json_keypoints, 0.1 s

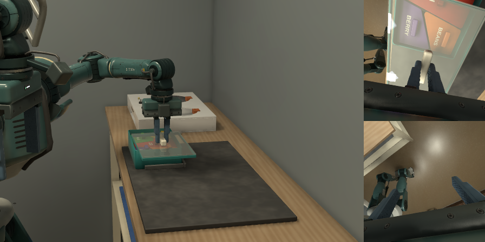R 291 -442 335, 0 0 -100, 0 -100 0, 110. L 357 381 116, 0 0 -100, 93 36 0, 15. Base. Camera 643 -1170 603, -14 95 -26, 99 15 0
{"right": {"points": [290.6, -442.2, 454.5, 290.6, -377.1, 334.6, 290.7, -507.1, 334.5]}, "left": {"points": [356.8, 381.3, 235.7, 373.1, 387.1, 115.6, 340.2, 374.4, 115.7]}, "base": [0.0, 0.0, 0.000]}

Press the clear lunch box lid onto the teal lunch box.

{"right": {"points": [290.5, -442.3, 454.5, 290.5, -377.3, 334.5, 290.6, -507.3, 334.5]}, "left": {"points": [332.4, 442.6, 235.7, 342.0, 445.7, 115.7, 323.3, 438.7, 115.7]}, "base": [-0.1, 0.2, 0.000]}
